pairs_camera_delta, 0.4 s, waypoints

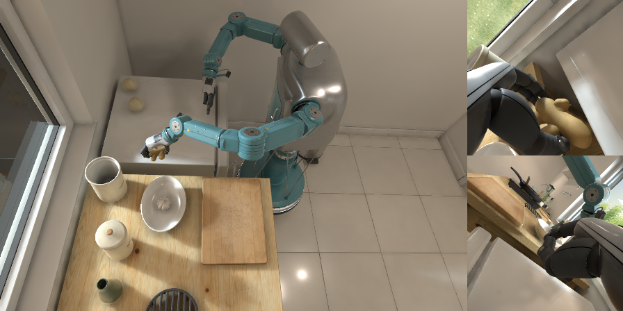R -124 -227 1465, -16 86 48, -8 48 -88, 0, tips 32 78 95, 29 110 122, 5 40 64. L -320 -12 1305, -11 54 84, 98 -10 20, 58, tips 15 -11 125, 21 -84 126, 4 -84 125. Camera 2086, 11 -54 -84

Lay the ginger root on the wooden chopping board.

R: position x=+0 y=+0 z=+0 rotation rx=+0.0 ry=+0.0 rz=+0.0 thumb thumb_x=+0 thumb_y=+0 thumb_z=+0 index index_x=+0 index_y=+0 index_z=+0 middle middle_x=+0 middle_y=+1 middle_z=+0 | L: position x=+115 y=+67 z=-60 rotation rx=-0.2 ry=+0.3 rz=-0.8 grip=-15 thumb thumb_x=+0 thumb_y=-14 thumb_z=-1 index index_x=-1 index_y=+8 index_z=-1 middle middle_x=+0 middle_y=+5 middle_z=-1
